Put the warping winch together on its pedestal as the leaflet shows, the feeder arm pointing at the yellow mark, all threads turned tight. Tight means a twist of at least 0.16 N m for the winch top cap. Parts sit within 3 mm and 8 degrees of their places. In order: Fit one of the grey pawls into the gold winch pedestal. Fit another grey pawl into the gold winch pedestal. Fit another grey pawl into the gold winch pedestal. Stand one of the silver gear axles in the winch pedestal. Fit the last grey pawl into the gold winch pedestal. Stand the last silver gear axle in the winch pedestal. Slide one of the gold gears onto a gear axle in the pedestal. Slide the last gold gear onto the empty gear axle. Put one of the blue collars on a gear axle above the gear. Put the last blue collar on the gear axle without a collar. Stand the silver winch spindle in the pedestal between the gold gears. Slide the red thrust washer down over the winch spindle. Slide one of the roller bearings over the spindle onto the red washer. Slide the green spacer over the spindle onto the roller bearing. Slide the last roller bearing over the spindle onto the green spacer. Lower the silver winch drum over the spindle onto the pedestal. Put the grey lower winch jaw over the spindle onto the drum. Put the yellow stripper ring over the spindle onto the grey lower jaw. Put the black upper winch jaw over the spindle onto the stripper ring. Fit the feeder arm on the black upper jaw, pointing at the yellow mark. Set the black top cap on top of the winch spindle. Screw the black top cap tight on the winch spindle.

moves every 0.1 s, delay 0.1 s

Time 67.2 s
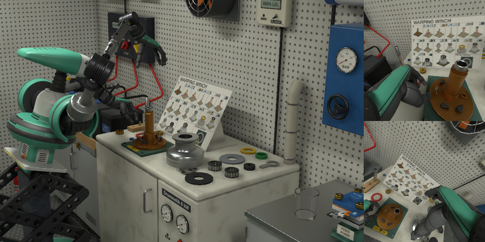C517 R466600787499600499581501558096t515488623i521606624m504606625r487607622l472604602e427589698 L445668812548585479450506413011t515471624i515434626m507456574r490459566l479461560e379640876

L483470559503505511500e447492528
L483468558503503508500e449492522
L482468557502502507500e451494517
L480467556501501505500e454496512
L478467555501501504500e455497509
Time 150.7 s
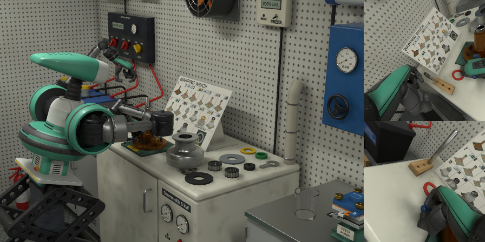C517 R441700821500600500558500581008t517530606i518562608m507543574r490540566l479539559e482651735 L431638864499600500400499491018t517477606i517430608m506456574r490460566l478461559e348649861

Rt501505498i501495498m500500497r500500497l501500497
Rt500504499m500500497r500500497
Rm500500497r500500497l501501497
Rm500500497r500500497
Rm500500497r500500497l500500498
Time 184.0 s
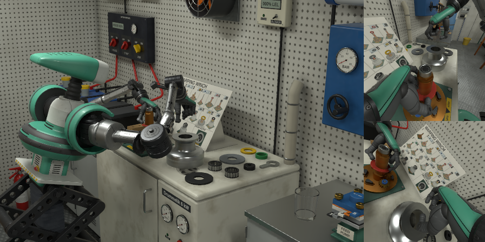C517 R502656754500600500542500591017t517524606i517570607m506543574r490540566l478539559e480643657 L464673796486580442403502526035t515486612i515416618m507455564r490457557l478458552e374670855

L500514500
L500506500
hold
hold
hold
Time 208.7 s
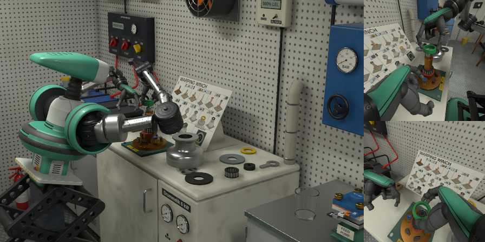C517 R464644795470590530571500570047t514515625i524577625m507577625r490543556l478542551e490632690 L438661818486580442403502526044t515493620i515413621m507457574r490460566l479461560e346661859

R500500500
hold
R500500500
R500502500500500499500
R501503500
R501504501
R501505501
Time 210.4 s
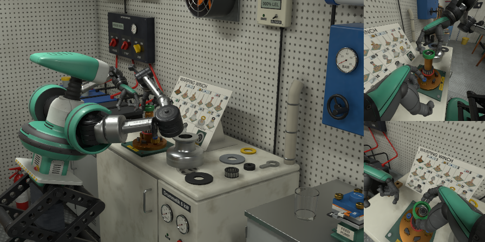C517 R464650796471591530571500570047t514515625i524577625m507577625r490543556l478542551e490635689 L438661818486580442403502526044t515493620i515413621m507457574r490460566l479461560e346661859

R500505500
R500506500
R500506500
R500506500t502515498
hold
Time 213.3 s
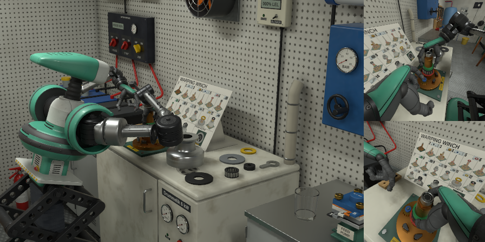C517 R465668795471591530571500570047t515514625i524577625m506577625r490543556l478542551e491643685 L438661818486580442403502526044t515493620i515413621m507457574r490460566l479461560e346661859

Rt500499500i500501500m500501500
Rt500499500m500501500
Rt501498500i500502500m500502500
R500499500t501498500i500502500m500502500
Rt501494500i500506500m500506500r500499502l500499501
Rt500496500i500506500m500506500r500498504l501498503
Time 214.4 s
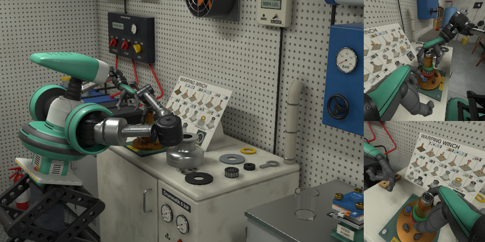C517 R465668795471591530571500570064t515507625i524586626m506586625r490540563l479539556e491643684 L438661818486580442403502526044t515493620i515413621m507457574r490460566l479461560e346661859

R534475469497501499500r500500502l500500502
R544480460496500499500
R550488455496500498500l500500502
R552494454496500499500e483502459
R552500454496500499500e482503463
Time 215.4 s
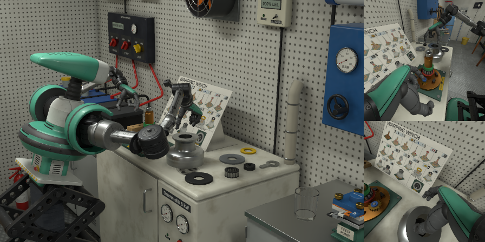C517 R508661756475595521571504570073t515503625i524591626m506591625r490540566l478539560e477644653 L437661818486580442403502526044t515493620i515413621m507457574r490460566l479461560e346661859

R549517454499500498500
R548519454499500497500
R548522454499500497500
R546524455499500497500
R545528456
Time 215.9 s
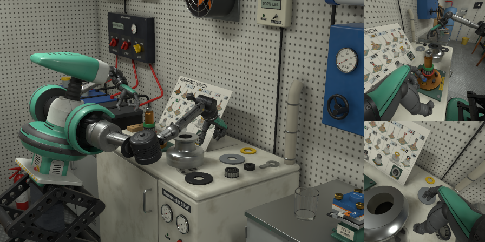C517 R532669733478596519572503570073t515503625i524591626m506591625r490540566l478539560e471646646 L438661818486580442403502526044t515493620i515413621m507457574r490460566l479461560e346661859

R541531458500499497500
R532532466
R521529475499500498500
R511517487
hold
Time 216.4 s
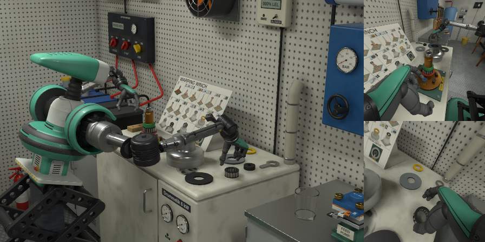C517 R550684714481596518571501570073t515503625i524591626m506591625r490540566l478539560e471648646 L438661818486580442403502526044t515493620i515413621m507457574r490460566l479461560e346661859

R500500500500500499500
hold
hold
R500500500
R501507499
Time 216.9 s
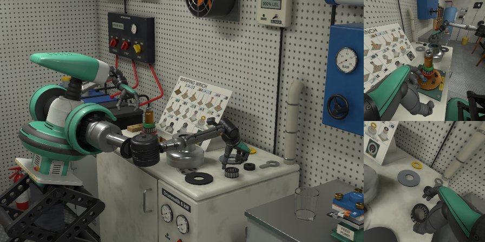C517 R551686713482597518571500570073t515503625i524591626m506591625r490540566l478539560e471648646 L438661818486580442403502526044t515493620i515413621m507457574r490460566l479461560e346661859

R501514498
R501519498
R501518498
R500511499
R500504500
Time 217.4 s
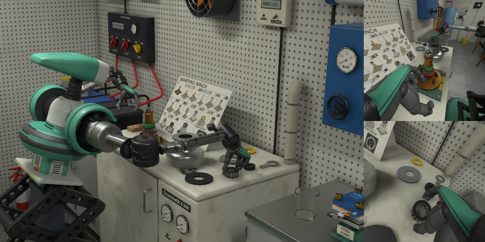C517 R552693712482597518571500570073t515503625i524591626m506591625r490540566l478539560e471649646 L438661818486580442403502526044t515493620i515413621m507457574r490460566l479461560e346661859

hold
Rt500502500i500498500m500497500
Rt500504500i500496500m500495500
Ri500496500m500495500
Rt499504500i500496500m500495500
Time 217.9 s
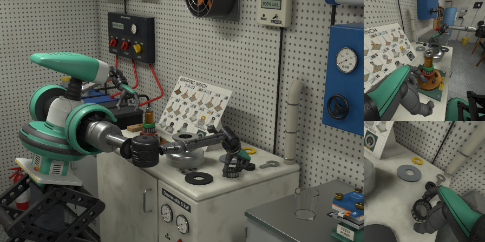C517 R552694712482597518571500570068t516505625i524588626m506587625r490540566l478539560e471649646 L438661818486580442403502526044t515493620i515413621m507457574r490460566l479461560e346661859

Rt499504500i500495500m500495500
Rm500495500
Rt500503500i500495500m500495500
Rt500504500i500495500m500495500
Ri500495500m500495500
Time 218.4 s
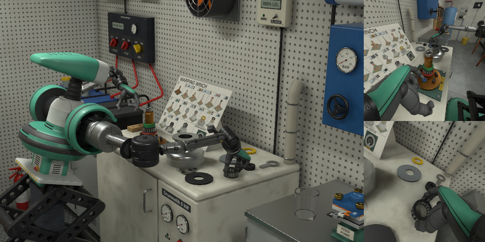C517 R552694712482597518571500570056t515510625i524581626m506580625r490540566l478539560e471649646 L438661818486580442403502526044t515493620i515413621m507457574r490460566l479461560e346661859

Rt500499500i500495500m500501500
Rt500504500i500498500m500499500
Rt501512499i499497499m500495499r500500498l501500498
Rt501519498i499494499m500492498r500500497
Ri499492499m500492498r500500497l501500497
Rt501518498i499490499m500490498r500500497
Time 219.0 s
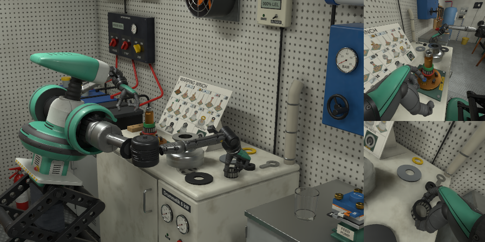C517 R552694712482597518571500570051t515512624i524579625m506578625r490540563l479539557e471649646 L438661818486580442403502526044t515493620i515413621m507457574r490460566l479461560e346661859

Rr500500497l501500498
Rr500500497l500500498
Rt501519497r500500497l500500498
hold
Rr500501498l500501498
R499493501
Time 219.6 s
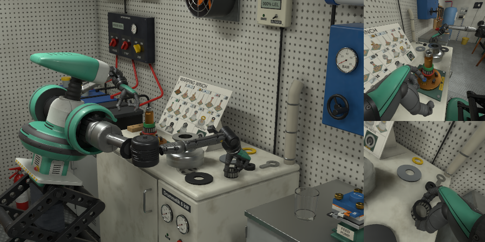C517 R552694712482597518571500570051t515512624i524578625m506578625r490540559l479540554e471649646 L438661818486580442403502526044t515493620i515413621m507457574r490460566l479461560e346661859

R498482502
R493470509r499501498l500501498
R486462519500501500500
R478458529
R472457536500502500500r500502499
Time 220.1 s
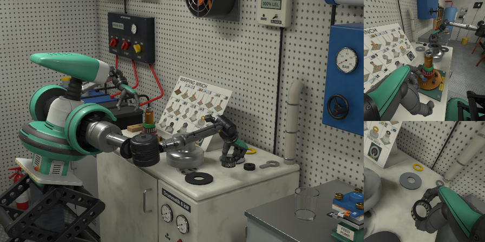C517 R548682717482597518572500570051t515512624i524578625m506578625r490541556l478541551e471648646 L438661818486580442403502526044t515493620i515413621m507457574r490460566l479461560e346661859

R467459540500502500500
R465461543500502500500e507493506
R463465544e509492510
R462466544500501500500
R460470543
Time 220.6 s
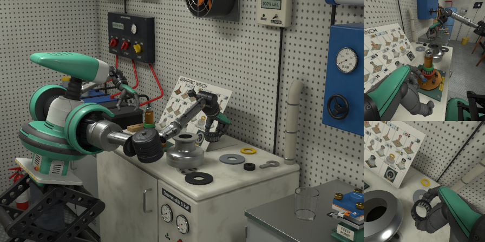C517 R532663738483597519574500568051t515512624i524578625m506578625r490543556l478541551e473645648 L438660818486580442403502526044t515493620i515413621m507457574r490460566l479461560e346661859

R459471543
R457474543
R455474543
R453477542e515486527
R452479541
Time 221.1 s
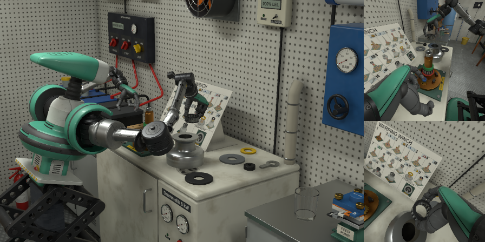C517 R511649759483597519574500567051t515512624i524578625m506578625r490543556l478541551e481642659 L438661818486580442403502526044t515493620i515413621m507457574r490460566l479461560e346661859

R451481541500499500500
R450483540
R449486540501498500500
R448490539501498500500e508483541
R448494537500498500500e505481541
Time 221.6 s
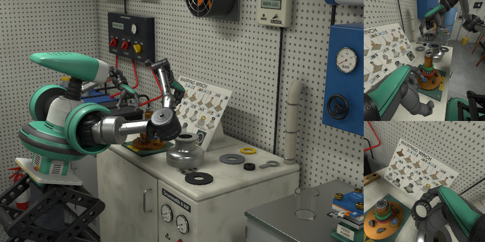C517 R486642780483597519573500569051t515512624i524578625m506578625r490543556l478541551e488634676 L438661818486580442403502526044t515493620i515413621m507457574r490460566l479461560e346661859

R450497535500498500500
R457502530
R468506524
R481507515
hold
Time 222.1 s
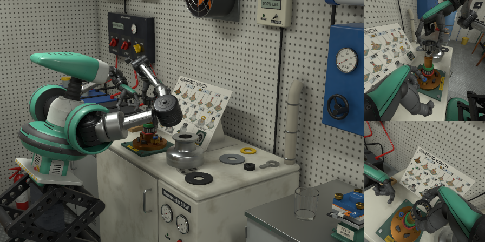C517 R465642795482597518571500570051t515512624i524578625m506578625r490543556l478541551e489627696 L437661818486580442403502526044t515493620i515413621m507457574r490460566l479461560e346661859

hold
R500499499
hold
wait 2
R500500499
R501502499500500501500t502518498
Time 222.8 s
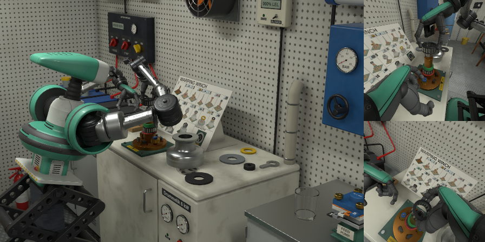C517 R464643796482597518571500570051t515512624i524578625m506578625r490543556l478541551e489627698 L438661818486580442403502526044t515493620i515413621m507457574r490460566l479461560e346661859

R501504499500500502500
R501505499500500503500
R500505499
R500505500
R499505500
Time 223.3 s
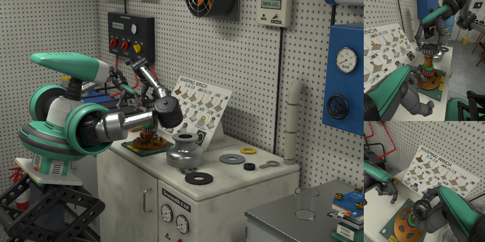C517 R465645796479596518571502570051t515512624i524578625m506578625r490543556l478541551e490629697 L438661818486580442403502526044t515493620i515413621m507457574r490460566l479461560e346661859

R500505500
R500505499
R500505499
R500505500
R500505500
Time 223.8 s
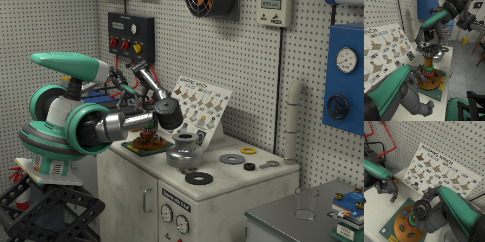C517 R465648796479596518571502570051t515512624i524578625m506578625r490543556l478541551e490630696 L438661818486580442403502526044t515493620i515413621m507457574r490460566l479461560e346661859

R499505500
R499505500
R500505500
R500506500
R500498499
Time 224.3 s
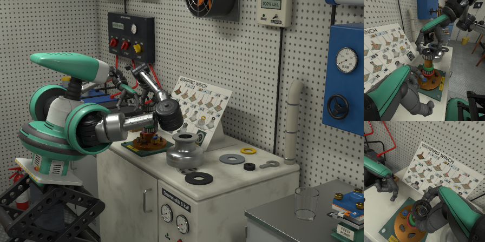C517 R464650796479596518571502570051t516512624i524578625m507577625r490543556l478541551e490631696 L437660818486580442403502526044t515493620i515413621m507457574r490460566l479461560e346661859

hold
hold
hold
hold
hold
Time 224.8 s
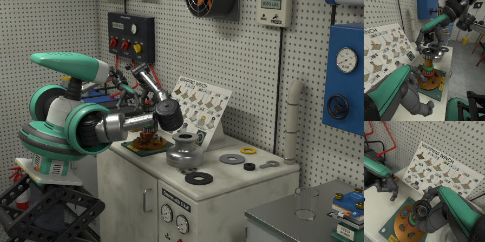C517 R465650796479596518571502570051t515512624i524578625m506578625r490543556l478541551e490631696 L438661818486580442403502526044t515493620i515413621m507457574r490460566l479461560e346661859

R500501500
R500503500
R500505500
R500506500
R499505500
R499505500
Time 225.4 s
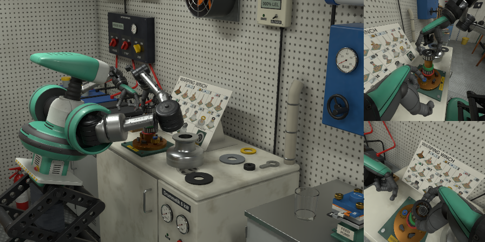C517 R465652796479596518571502570051t515512624i524578625m506578625r490543556l478541551e491632696 L438661818486580442403502526044t515493620i515413621m507457574r490460566l479461560e346661859

R499505500
R499506500
R499506500
R499506500
R499506501
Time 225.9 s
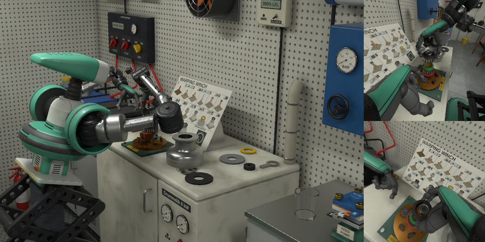C517 R465654796479596518571502570051t514512624i524578625m506578625r490543556l478541551e491634695 L438661818486580442403502526044t515493620i515413621m507457574r490460566l479461560e346661859

R499506501
R498506501
R498505501
R498505501
R499498500
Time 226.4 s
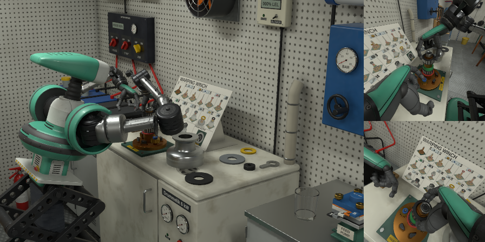C517 R465657796479596518571502570051t513512624i524578625m506578625r490543556l478541551e491635695 L438661818486580442403502526044t515493620i515413621m507457574r490460566l479461560e346661859

hold
hold
hold
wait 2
Rt504519498i500491499m499491498
R499502500502500501500
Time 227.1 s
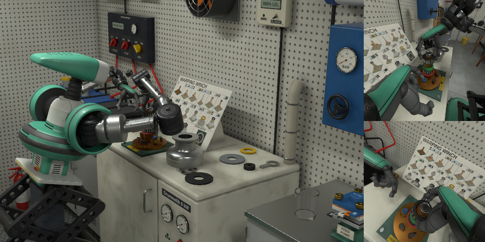C517 R465657796479596518571502570051t514512624i524578625m506578625r490543556l478541551e491635695 L438661818486580442403502526044t515493620i515413621m507457574r490460566l479461560e346661859

R499504500
R500505500
R499505501
R499506501
R499506500
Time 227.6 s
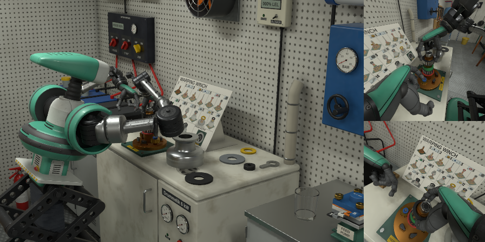C517 R465659796478596520571502570051t515512624i524578625m505577625r490543556l478541551e491636693 L438661818486580442403502526044t515493620i515413621m507457574r490460566l479461560e346661859

R499506500
R499506500
R499506501
R499506501
R499506501
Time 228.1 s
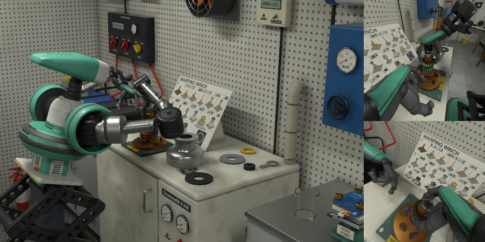C517 R465662796478596520571502570051t515512624i524578625m505577625r490543556l478541551e491638693 L438661818486580442403502526044t515493620i515413621m507457574r490460566l479461560e346661859

hold
R499502500
Rt501519498i498491499m501491498
hold
hold
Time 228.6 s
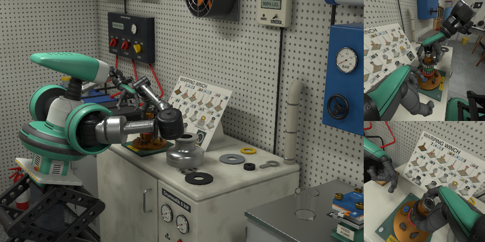C517 R465664796478596520571502570051t515512625i524578626m505578625r490543556l478541551e491639693 L438661818486580442403502526044t515493620i515413621m507457574r490460566l479461560e346661859

Rt501509499i500495499m500495499
Rt501500500i501500500m499500500
Rt501499500i500501500m500501500
Rt501499500i500502500m500502500
Rt501498500i500502500m500502500
R500500500t500498500i500503500m500502500
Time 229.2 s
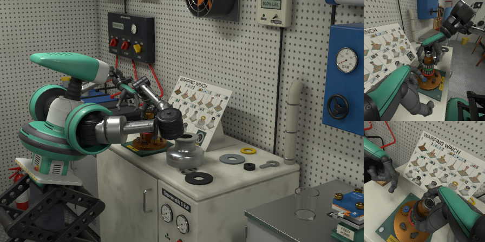C517 R465664796478596520571501570055t515510624i524580626m505580625r490543556l478541551e491639693 L438661818486580442403502526044t515493620i515413621m507457574r490460566l479461560e346661859

Rt500494500i500508500m501508500r500498504l500500502
Rt500496500i499507500l500499503
Rt500498500m501505500r500498507l501498506
hold
R506494494r500500504l500500503 L495494503
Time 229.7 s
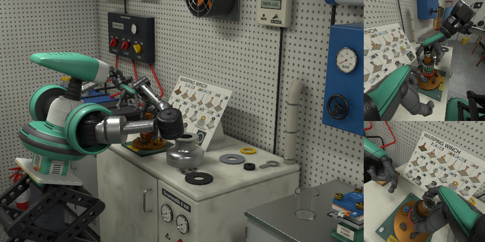C517 R465664796478596520571502570068t515505625i524588626m506588625r490541562l479540556e491639693 L438661818486580442403502526044t515493620i515413621m507457574r490460566l479461560e346661859

R517483482499501499500r500500502l500500502 L486485510
R528472470498502497500r500500502l500500502 L475477519
R537465462496504495500e493488467 L465473526
R541462459492506492500r500500501e492483474 L459474531
R542460459487509488500t500501500 L456476534
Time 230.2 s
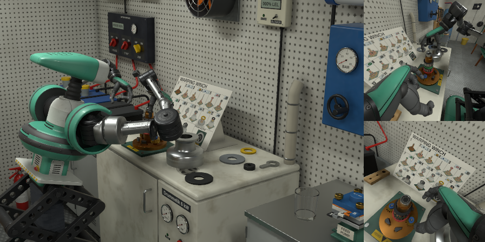C517 R477653783484597517574501567068t515505625i524588626m506588625r490541565l478539559e490637683 L427652826487581442403503526044t515493620i515413621m507457574r490460566l479461560e339657859

R538464463485510487500 L459480531
R533470469488508490500 L467483526
R523480478493504495500 L478488517
R512490488 L490493508
L497498502
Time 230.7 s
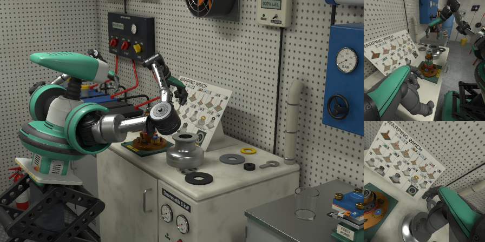C517 R493639767499600501581500558067t515506625i524588626m506588625r490541566l478539559e487629678 L411643839487580442403503525044t515494620i515413621m507457574r490460566l479461560e326649855

hold
hold
hold
hold
B500496500
B499485500
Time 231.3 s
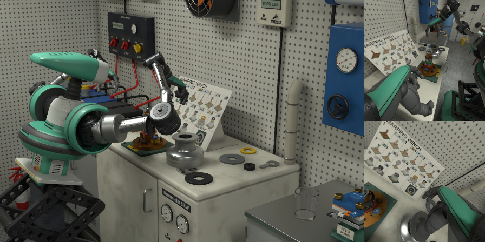C517 R494639767499600500581500558067t515506625i524588626m506588625r490541566l478539559e487629678 L411643839486580442403502526044t515493620i515413621m507457574r490460566l479461560e326649855

B499469500
B498456500
B498449500
B498450500
B498458500
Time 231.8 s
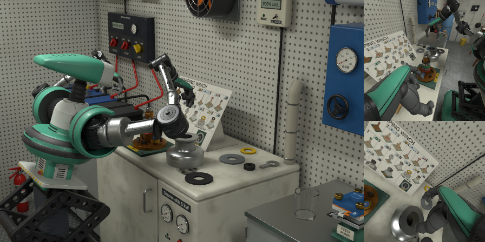C517 R502639754499600500581500558067t515506625i524588626m506588625r490541566l478539559e495629665 L419643826486580442403502526044t515493620i515413621m507457574r490460566l479461560e334649842

B499473500
hold
hold
hold
hold
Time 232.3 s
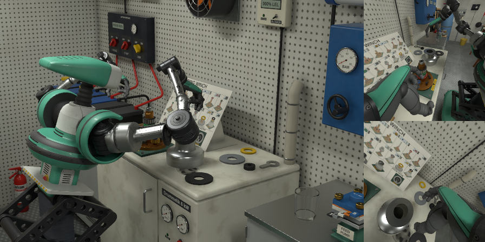C517 R509639743499600501581500558067t515506625i524588626m506588625r490541566l478539559e502629654 L426643816486581442403502526044t515493620i515413621m507457574r490460566l479461560e341649832

hold
hold
hold
hold
hold
